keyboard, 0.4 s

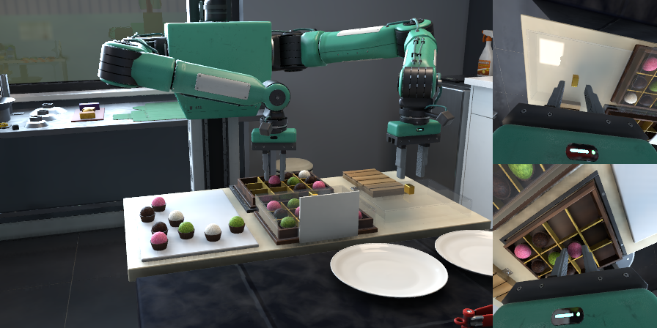R 65 389 1241, 0 100 0, -100 0 10, 28. L 378 351 1124, 0 100 0, -97 -1 -25, 40. Base. Camera 1205, -1 28 96, 100 2 0

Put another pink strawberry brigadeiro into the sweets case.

R> d1 f9 w1 x1
